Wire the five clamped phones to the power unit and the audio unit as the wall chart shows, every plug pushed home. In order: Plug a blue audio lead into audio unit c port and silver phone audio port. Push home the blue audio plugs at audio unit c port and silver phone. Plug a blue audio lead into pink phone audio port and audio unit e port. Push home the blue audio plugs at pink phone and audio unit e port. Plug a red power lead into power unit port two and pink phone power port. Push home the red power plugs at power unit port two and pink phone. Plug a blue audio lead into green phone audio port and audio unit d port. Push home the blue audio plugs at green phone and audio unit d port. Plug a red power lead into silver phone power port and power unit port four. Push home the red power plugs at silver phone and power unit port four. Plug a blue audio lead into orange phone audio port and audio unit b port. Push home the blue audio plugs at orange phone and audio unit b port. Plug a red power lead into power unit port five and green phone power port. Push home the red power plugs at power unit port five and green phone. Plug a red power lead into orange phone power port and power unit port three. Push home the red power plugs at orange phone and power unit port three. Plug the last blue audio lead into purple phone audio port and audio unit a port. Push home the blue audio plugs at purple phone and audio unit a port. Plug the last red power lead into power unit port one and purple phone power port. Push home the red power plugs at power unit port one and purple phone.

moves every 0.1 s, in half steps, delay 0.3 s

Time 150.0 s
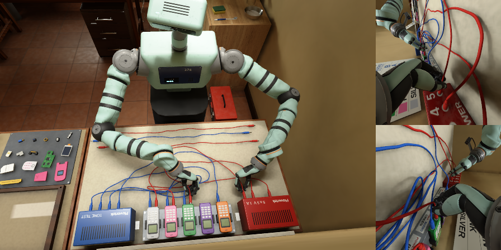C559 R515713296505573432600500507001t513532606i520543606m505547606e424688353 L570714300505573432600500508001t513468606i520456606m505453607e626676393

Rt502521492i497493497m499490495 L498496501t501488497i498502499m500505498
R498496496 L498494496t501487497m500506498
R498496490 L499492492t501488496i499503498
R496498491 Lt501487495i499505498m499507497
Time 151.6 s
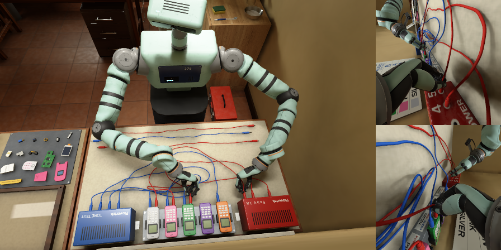C559 R514713293505573432600500508000t514535605i520540605m506549606e425687352 L571713298505573432600500507000t514466605i520459605m506452606e624677391

R495500483 L505498485
R497500482 L503498486
R499500483 L500498485
hold
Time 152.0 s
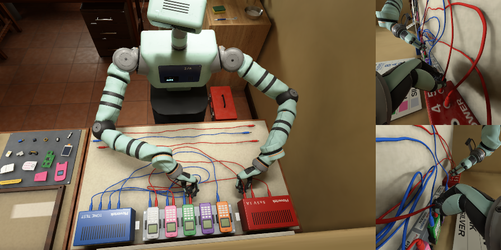C559 R514713293506573432600500508000t514535605i520540605m506549606e425686352 L571713298505573432600500507000t514466605i520459605m506452606e624677391

R495502483 L503500486
R495502483
hold
hold
R497500488t501516494i498495498m499490496 L501500491t500486494i498505498m499509496e501492497
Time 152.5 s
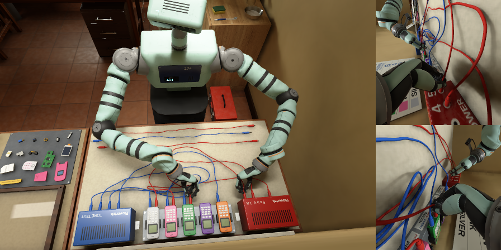C559 R514713293506573432600500508000t514535605i520540605m506549606e425686352 L571713298505573432600500507000t514466605i520459605m506452606e624677391

R498500494t500505497i500503500m499496497 L499498498t499495497i499498499m499503497
R498498501t499493500i500511501m499503499 L499498503t499506500i500490501m500496499
R498496505t499489500i501512500m500506499 L498496505t499510500i501488501m500493499
Rt499488500i502515501m500506500 L497494508t499511500i500487500m500493500
R497492508502500499500t499492500i500508500m500505500 L497492508502500499500t499507500i500494500
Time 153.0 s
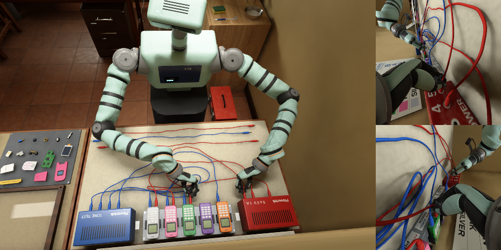C559 R514713293505573432600500508000t514535605i520541605m506549606e425687352 L571713298505573432600500507000t514466604i520458604m506452605e625676392

R498478512511500500500i499503500m499502500 L498478510509500501500m499499500
R496464510520500500500 L498464512519500503500
R490456513527500502500t500499500i500499500m500499500 L499456513528500504500t500500501
R485454515533502501500t500501500 L500456515534498503500t500499500
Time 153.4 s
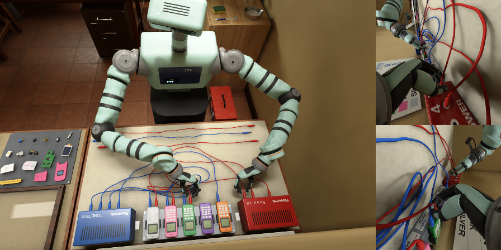C559 R514712294505575434600500507018t513525604i521556605m506555605e424685352 L571712298505574433600499507018t513476604i520445605m506445605e626674392

R467466520535508500500 L505464522534492503500t500499500
R448480526535512500500 L510476528533490506500
R437488527534512499500 L512486529533488506500
R433492526533514497500 L513492531533486506500
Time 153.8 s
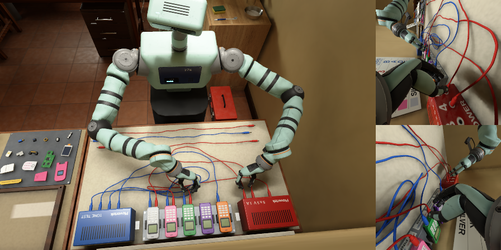C559 R511704297504587451600499506019t512523604i520555605m505555605e422675349 L571704302504587451600500509018t513476605i520445605m505445605e625666389

R429496528532518498500 L516494532531484506500
R426498529530520498500 L517496534526480506500
R420496532528522499500 L518494538522474506500
R417496535523526499500 L520496542519472505500
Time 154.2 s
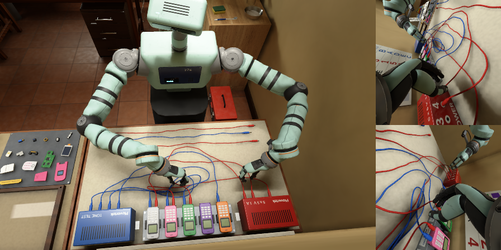C559 R498702304501597475600498495018t512524604i520555605m505554605e411672352 L574702309504597475598501519018t513476604i520445605m505445605e626661389

R420496536516532497500 L520496542515470505500
R420498536512534497500 L519496540510468504500
R423500535508534499500 L516496539506466504500
R429498532504534500500 L516496539505466502500
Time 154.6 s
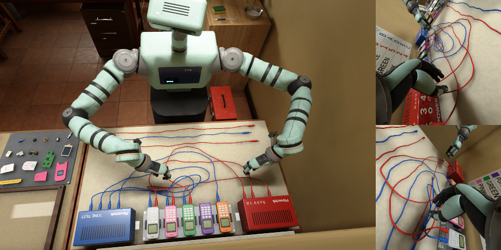C559 R481702312500600493597498476018t512524604i520555605m505554605e396668361 L579702318503600492592501539018t513476604i520445605m505445605e630656397

R433496531500536500500 L517496536503466501500
R433498531500536500500 L517496534501464502500
R434498530500534500500 L517496534501466502500
R434498530500534500500 L517498536500466500500
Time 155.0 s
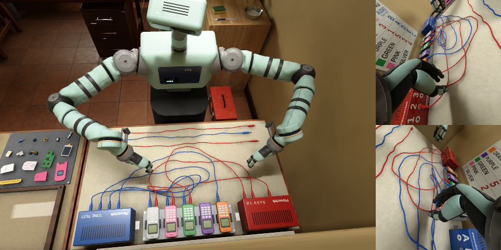C559 R464702319500600497587499450018t512524604i520555605m505554605e382662375 L583702327502600497579500562018t513476604i520445605m505445605e633650408

R434496530500534500500 L517496534500466500500
R434496530500534500500 L515496535500466500500
R434498530500534500500 L515496535500466500500
R434496530502536499500 L517496534501466502500
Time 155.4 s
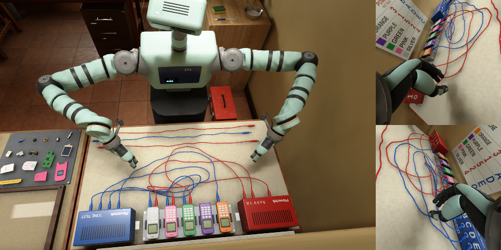C559 R449702326500600497570498429018t512524604i520555605m505554605e374652390 L587702334502600497559501581018t513476604i520445605m505445605e634642418

R434496530502536499500 L517496534501466502500
R434498530503534501500 L515496535501466502500
R434498530503534501500 L517498534503466501500
R434496530502536499500 L517498534503464501500
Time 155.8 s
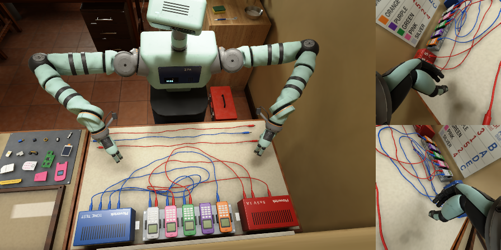C559 R435701332500600497548498412018t512524604i520555605m505554605e372638405 L591701341501600498536501593018t513476604i520445605m505445605e633635426

R434502530502536499500 L517502534501464502500
R439510530502532499500 L516512532501468502500
R457524521502522499500 L510526524503476501500
R477534512500512500500 L506534515503486501500
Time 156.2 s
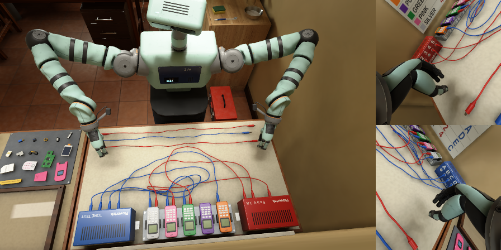C559 R420701339500600499523499403018t512524604i520555605m505554605e376623416 L594701349501600499509501600018t513476604i520445605m505445605e631629432

R489524505500506500500 L503522507500494500500
L499504503500498500500
R502498504
hold
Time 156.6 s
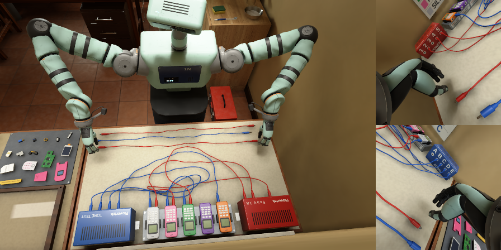C559 R412707342501600499508499400018t512524604i520555605m505554605e377622418 L597708353500600500494500600018t513476604i520445605m505445605e631629432

hold
L501498502
hold
R500498500
